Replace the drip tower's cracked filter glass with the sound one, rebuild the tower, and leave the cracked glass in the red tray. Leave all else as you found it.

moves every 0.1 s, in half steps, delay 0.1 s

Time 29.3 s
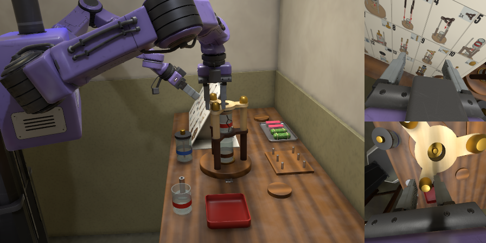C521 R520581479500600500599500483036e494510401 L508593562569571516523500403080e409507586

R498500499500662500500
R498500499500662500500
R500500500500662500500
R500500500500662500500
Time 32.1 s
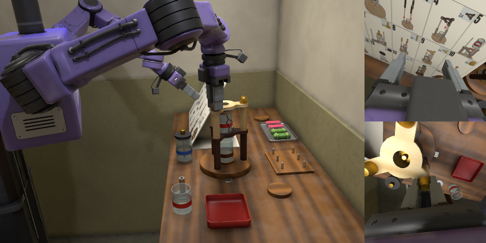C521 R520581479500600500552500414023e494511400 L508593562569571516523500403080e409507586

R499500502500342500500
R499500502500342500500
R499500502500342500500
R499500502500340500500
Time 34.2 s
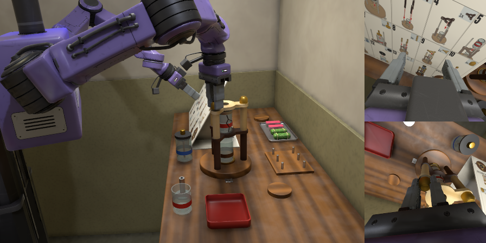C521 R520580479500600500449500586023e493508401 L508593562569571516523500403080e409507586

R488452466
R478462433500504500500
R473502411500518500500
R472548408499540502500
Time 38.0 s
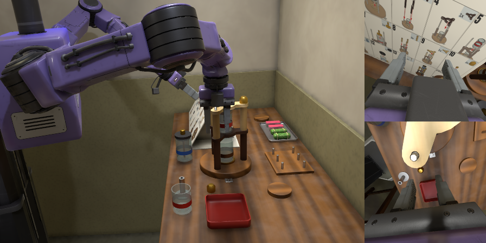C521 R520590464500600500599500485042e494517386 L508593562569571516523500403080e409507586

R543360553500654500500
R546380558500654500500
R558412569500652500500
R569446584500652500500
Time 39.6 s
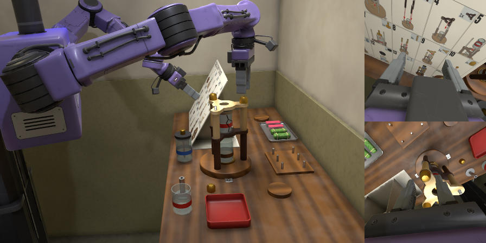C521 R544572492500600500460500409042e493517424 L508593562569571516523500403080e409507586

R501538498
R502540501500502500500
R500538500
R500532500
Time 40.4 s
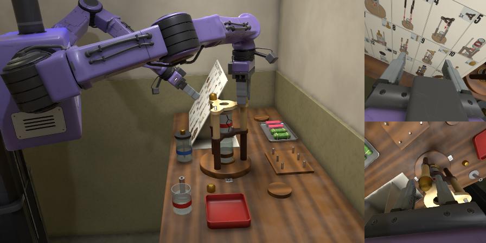C521 R544581492500600500459500409042e494521424 L508593562569571516523500403080e409507586

R498500499500500500470
hold
hold
hold
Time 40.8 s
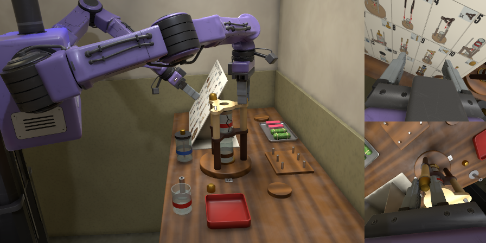C521 R544582492500600500459500409023e494521424 L508593562569571516523500403080e409507586

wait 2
R500498500500452500500
R500498500500404500500
R500498500500362500500
R500498500500346500500
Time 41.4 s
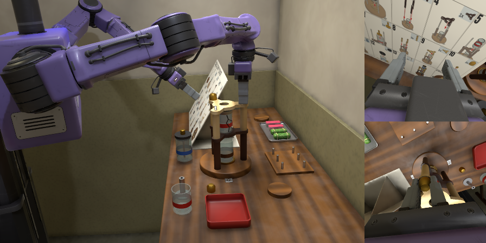C521 R544581491500600500485500401023e494521424 L508593562569571516523500403080e409507586

R500498500501342498500
R500498500501342498500
R502498501501340498500
R502498501501340498500
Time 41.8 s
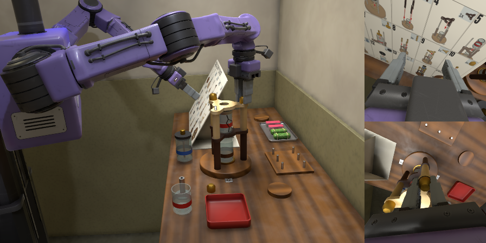C521 R544581491500600500563500422023e494521424 L508593562569571516523500403080e409507586

R502498501501340498500
R502498501501340498500
R499498502501340498500
R499498502503340500500
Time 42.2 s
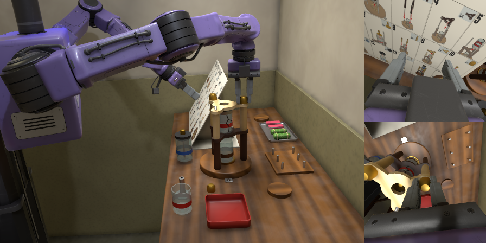C521 R544581491500600499600500497023e494520425 L508593562569571516523500403080e409507586

R499498502502338501500
R499498502502338501500
R499498502502340501500
R499498502502340501500
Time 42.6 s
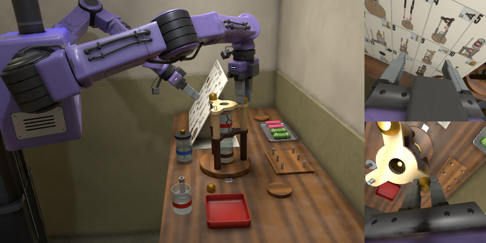C521 R544581491500600499568500574023e494520425 L508593562569571516523500403080e409507586

R499498502502340501500
R499498502502348501500
R499498502502386501500
R499498502502442501513
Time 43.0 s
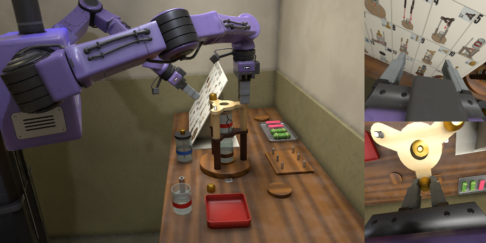C521 R544581491500600500491500600023e494519425 L508593562569571516523500403080e409507586

R499498502502518501500
R500500500500586500500
R500502497499630502500
R500500497500652500500
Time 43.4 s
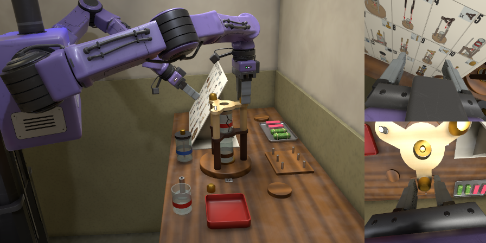C521 R544581492500600500499500600036e494519425 L508593562569571516523500403080e409507586

R498500499500658500500
R500500500500662500500
R500500500500662500500
R500500500500662500500
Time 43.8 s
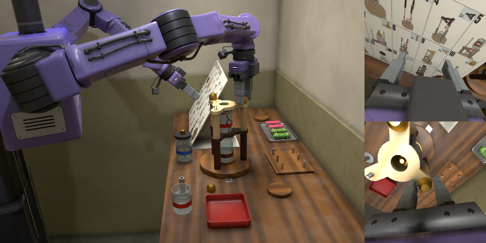C521 R544581492500600500574500568036e494520424 L508593562569571516523500403080e409507586

R500500500500662500500
R500500500500662500500
R500500500500662500500
R500498500500662500500
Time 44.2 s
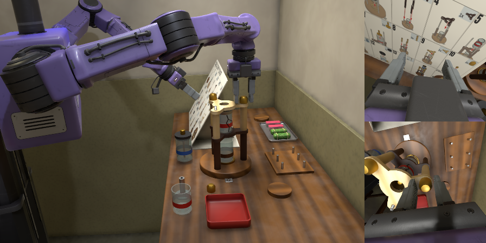C521 R544581492500600500599500488036e494520425 L508593562569571516523500403080e409507586

R500498500500662500500
R501500498500662500500
R500500500500662500500
R498500499500662500500
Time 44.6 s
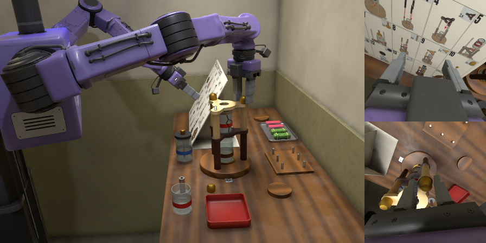C521 R544581492500600500555500416036e494521424 L508593562569571516523500403080e409507586

R498500499500662500500
R500500500500662500500
R500500500500662500500
R500500500499664502500
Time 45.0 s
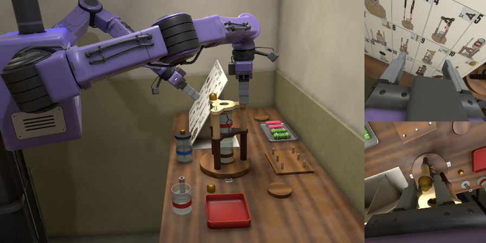C521 R544581492500600500472500404036e494522424 L508593562569571516523500403080e409507586

R500500500499664502500
R500500500500662500500
R500500500500662500500
R498500499500662500500
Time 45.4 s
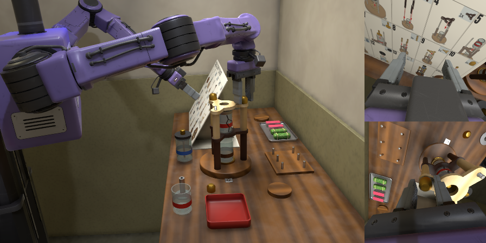C521 R544581492500600500408500460036e494522424 L508593562569571516523500403080e409507586

R498500499500662500500
R498500499500654500500
R500500500500614500500
R500500500500560500476
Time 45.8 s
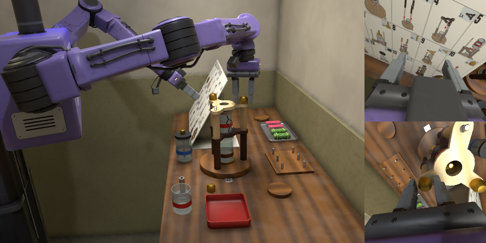C521 R544581492500600500409500542036e495523423 L508593562569571516523500403080e409507586

R500500500500482500500
R500500500500416500500
R500500500500370500500
R500500500500348500500
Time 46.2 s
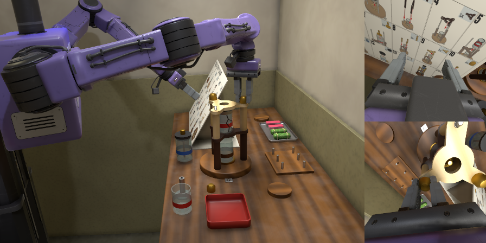C521 R544581492500600500406500535023e495523423 L508593562569571516523500403080e409507586

R500500500500340500500
R500500500500338500500
R500500500500338500500
R500500500500338500500
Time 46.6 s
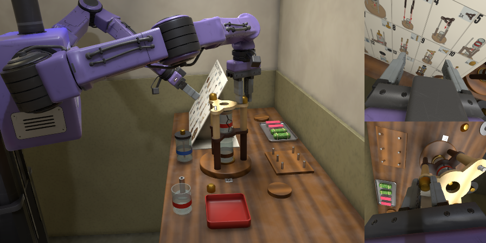C521 R544581492500600500417500444023e494522423 L508593562569571516523500403080e409507586

R500500500500338500500
R500500500500338500500
R500500500500338500500
R500500500500338500500
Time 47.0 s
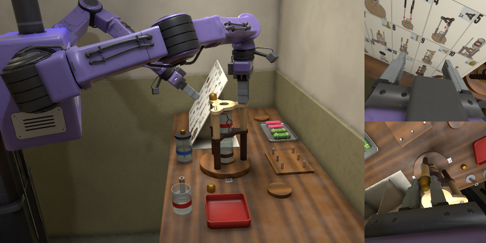C521 R544581491500600500489500401023e494522424 L508593562569571516523500403080e409507586

R500498500500336500500
R500498500500336500500
R500498500501336498500
R500498500501338498500
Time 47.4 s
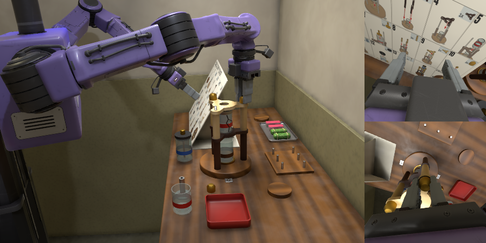C521 R544581491500600500569500428023e494521424 L508593562569571516523500403080e409507586

R500500500501338498500
R500500500501338498500
R499500502501338498500
R499500502501338498500
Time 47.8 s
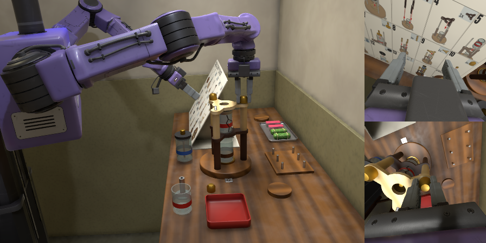C521 R544581491500600500600500495023e494520424 L508593562569571516523500403080e409507586

R499500502500338500500
R499500502502338501500
R499500502502336501500
R499500502502336501500
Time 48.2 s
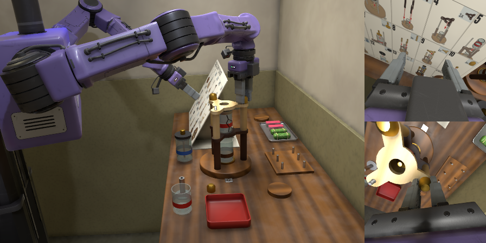C521 R544581491500600499569500572023e494520425 L508593562569571516523500403080e409507586

R499500502502336501500
R499500502502346501500
R499500502502386501500
hold
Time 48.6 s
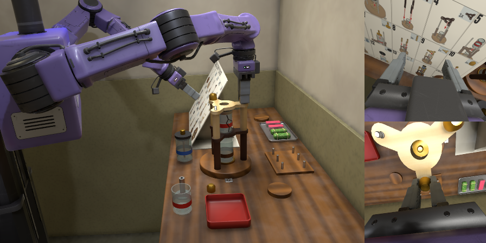C521 R544581491500600500491500600023e494520425 L508593562569571516523500403080e409507586

hold
R499500502502490501500
hold
hold
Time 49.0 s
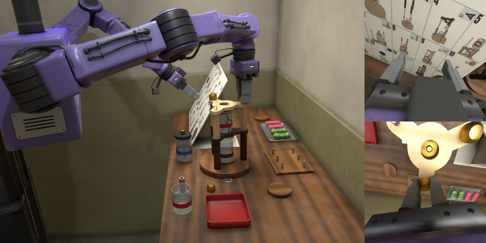C521 R544581491500600500472500596023e493519425 L508593562569571516523500403080e409507586

hold
R499500502502548501513
R499500502502596501500
R500500500500636500500
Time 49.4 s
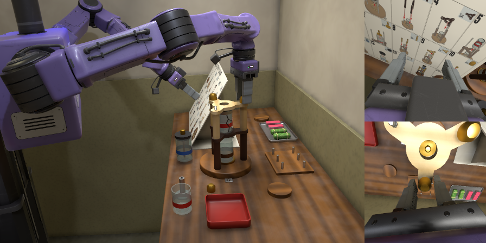C521 R544581492500600500481500598036e493520425 L508593562569571516523500403080e409507586

R501498498500654500500
R501498498500660500500
R501500498500662500500
R501500498500662500500
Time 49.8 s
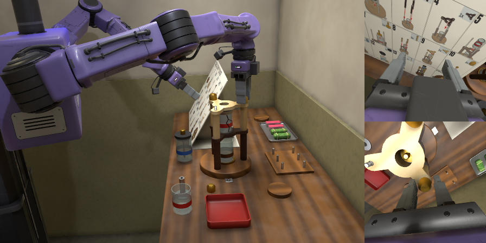C521 R544581492500600500558500582036e494520425 L508593562569571516523500403080e409507586

R500500500500662500500
R500500500500662500500
R498500499500662500500
R498500499500662500500
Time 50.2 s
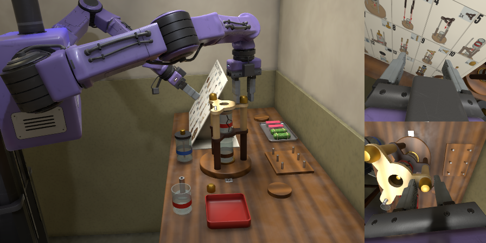C521 R544581492500600500600500509036e494520425 L508593562569571516523500403080e409507586

R500498500500662500500
R500498500500662500500
R500500500500662500500
R500500500500662500500
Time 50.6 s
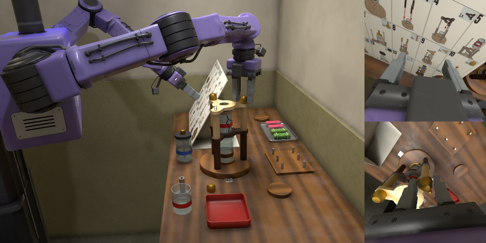C521 R544581492500600500572500430036e494521424 L508593562569571516523500403080e409507586

R500500500500662500500
R500500500500662500500
R498500499500662500500
R498500499500662500500
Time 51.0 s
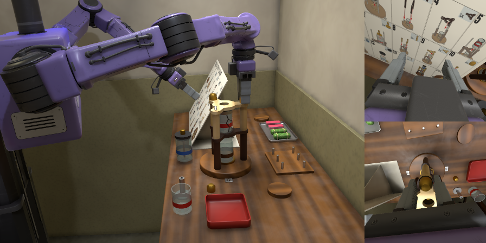C521 R544581492500600500482500402036e494522424 L508593562569571516523500403080e409507586

R500500500500664500500
R500500500499664502500
R500500500499662502500e498500506
R500500500500662500500
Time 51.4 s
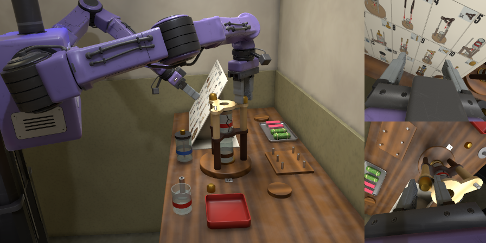C521 R544581492500600500419500441036e494522423 L508593562569571516523500403080e409507586

R500500500500662500500
R500498500500662500500
R498500499500654500500
R498500499500614500500
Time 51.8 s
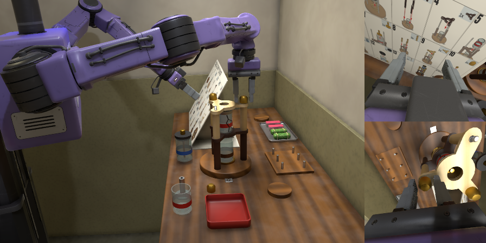C521 R544581492500600500403500523036e494522424 L508593562569571516523500403080e409507586

R498500499500560500476
R500500500500482500500
R500500500500416500500
R500500500500370500500
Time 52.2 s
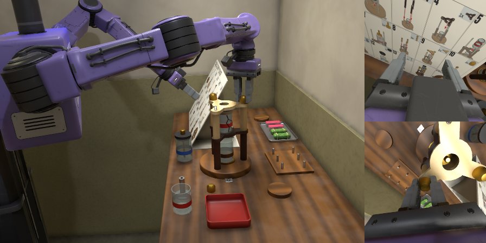C521 R544581492500600500413500549024e495523423 L508593562569571516523500403080e409507586

R500500500500348500500
R500500500500340500500
R500500500500338500500
R500500500500338500500
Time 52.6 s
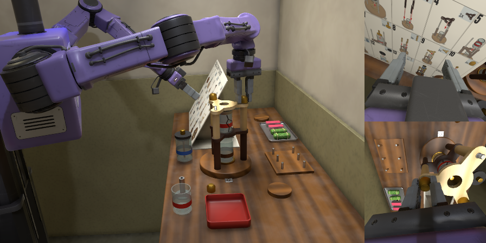C521 R544581492500600500407500463023e494522424 L508593562569571516523500403080e409507586

R500500500500338500500
R500500500500338500500
R500500500500338500500
R500500500500338500500
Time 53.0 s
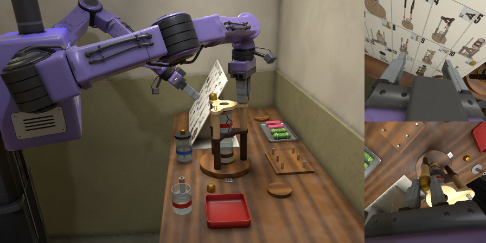C521 R544581492500600500458500409023e494521424 L508593562569571516523500403080e409507586

R500500500500338500500
R500500500500336500500
R500500500500336500500
R500500500500338500500
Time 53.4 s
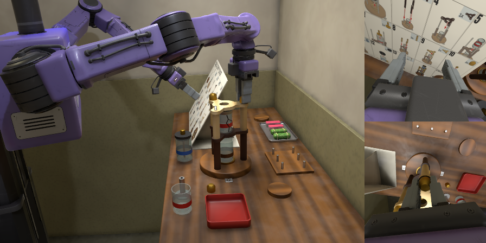C521 R544581491500600500542500409023e494521424 L508593562569571516523500403080e409507586

R500500500500338500500
R500500500500338500500
R500500500500338500500
R499500502500338500500
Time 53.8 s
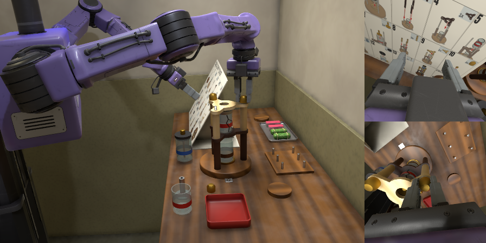C521 R544581491500600500596500473023e494520424 L508593562569571516523500403080e409507586

R499500502500338500500
R499500502500336500500
R499500502500336500500
R499500502500336500500
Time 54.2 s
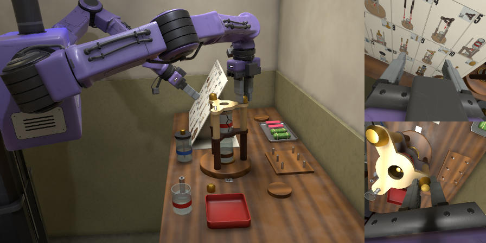C521 R544581491500600500583500556023e494520425 L508593562569571516523500403080e409507586

R499500502502338501500
R499500502502338501500
R499500502500346500500
R499500502500386500500
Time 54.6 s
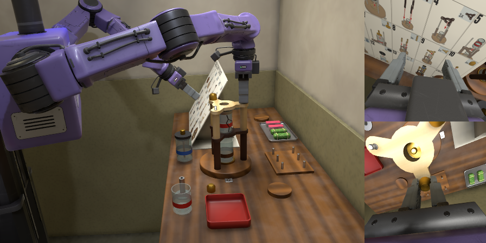C521 R544581491500600500511500599023e493519425 L508593562569571516523500403080e409507586

R499500502500432500500
hold
hold
hold
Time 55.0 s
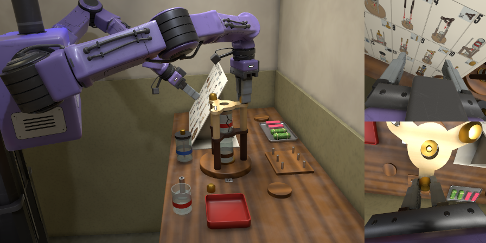C521 R544581491500600500472500596023e493519425 L508593562569571516523500403080e409507586

hold
R500500500502548501513
R500500500502598501500
R500500500502638501500
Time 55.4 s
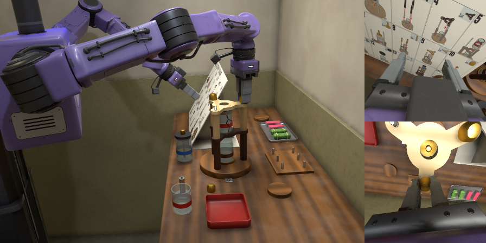C521 R544581492500600500480500598036e493519425 L508593562569571516523500403080e409507586

R500500500500656500500
R500500500500660500500
R500500500500662500500
R500500500500662500500
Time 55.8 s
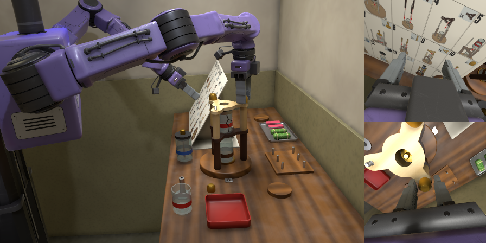C521 R544581492500600500558500582036e494520425 L508593562569571516523500403080e409507586

R500498500500662500500
R501498498500662500500
R501500498500662500500
R498500499500662500500
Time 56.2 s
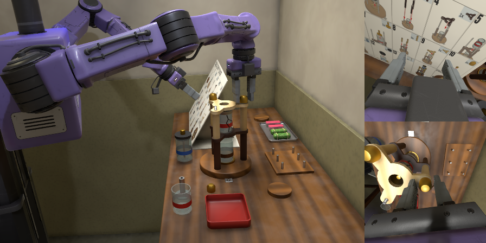C521 R544581492500600500600500509036e494520425 L508593562569571516523500403080e409507586

R498500499500662500500
R500498500500662500500
R500500500500662500500
R500500500500662500500
